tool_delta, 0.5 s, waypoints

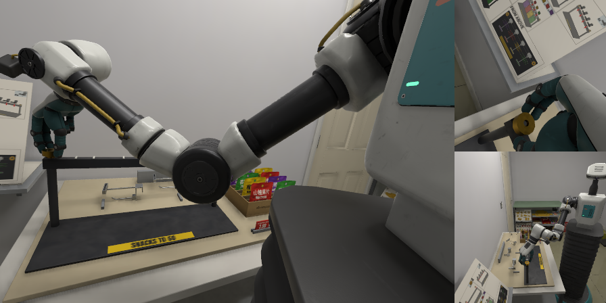R -378 166 462, 1 100 1, -89 0 45, 31, tips 16 24 124, 24 70 125, 6 70 125, -10 40 59, -21 40 54. Base. Camera 1230, 3 24 97, 99 -14 0

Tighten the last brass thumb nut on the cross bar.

R500499500499501371502t499498501i499501501m500501500r500500507l500499506 B500500500
